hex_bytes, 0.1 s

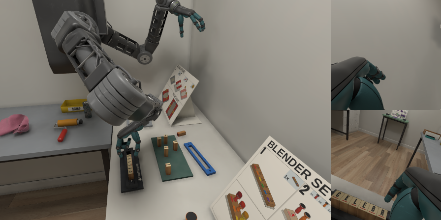R -147 496 601, 2 95 -31, -98 -5 -22, 27, tips 15 18 124, 15 76 126, 6 44 74, -10 40 66. L 131 64 1031, 34 94 -3, -74 29 61, 96, tips 15 12 123, 21 -106 124, 4 -106 125, -13 -107 122. Base. Camera 562, 0 44 90, 100 -1 0

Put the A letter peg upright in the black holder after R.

7A27467578127BE88AB80800800800800800800800800800800800800800800800800800800000800800800800800800800800800800800800800800800
